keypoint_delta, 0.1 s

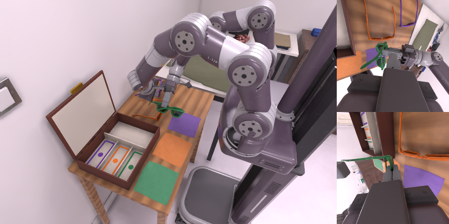R 17 701 755, -28 67 -69, 14 74 66, 6. L -30 604 725, 24 76 60, 28 -65 71, 0. Base. Camera 813, 4 70 71, 100 -5 0

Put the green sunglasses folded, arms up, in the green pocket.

R500500500501503503500496497 L476505507500500501500500501 B500500500
